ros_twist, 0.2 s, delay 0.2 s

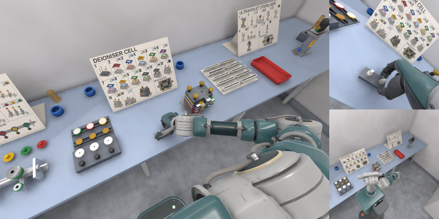R 424 -210 37, 0 -1 -100, 100 0 0, 30, tips 15 24 125, 23 69 126, 7 69 125, -10 40 66, -21 39 60. Base. Head -27 55. Camera 116 -37 714, 51 -26 -82, -45 -89 0

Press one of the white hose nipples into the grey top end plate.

twist: {linear: {x: 0.000, y: 0.000, z: 0.000}, angular: {x: 0.00, y: 0.00, z: 0.00}}
gripper: {position: 0.013}
thumb: {thumb_x: 0.000, thumb_y: 0.014, thumb_z: 0.000}
index: {index_x: 0.000, index_y: -0.024, index_z: 0.001}
middle: {middle_x: 0.000, middle_y: -0.022, middle_z: 0.000}
ring: {ring_x: 0.000, ring_y: 0.000, ring_z: 0.000}
little: {little_x: 0.000, little_y: 0.000, little_z: 0.000}
cmd_vel: {linear: {x: 0.000, y: 0.000}, angular: {z: 0.00}}
head: {pan: 0.00, tilt: 0.00}
